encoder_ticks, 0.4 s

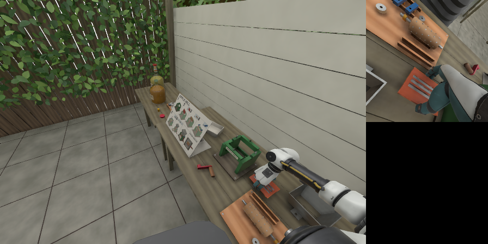R joints -18 65 91 81 -74 -104, 262 -542 804, 8 -35 -93, -16 92 -36, 79, tips 15 0 124, 24 94 125, 6 94 125, -10 43 56, -22 42 51. Torso joints 399. Base. Head -15 40. Camera 78 -29 1511, 74 -19 -65, -26 -97 0
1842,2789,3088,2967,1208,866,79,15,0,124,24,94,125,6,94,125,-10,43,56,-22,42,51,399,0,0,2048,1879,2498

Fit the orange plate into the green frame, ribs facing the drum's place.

1770,2780,3245,2739,1239,1045,64,16,20,125,23,83,126,6,85,125,-10,43,56,-21,41,52,399,0,0,2048,1879,2498
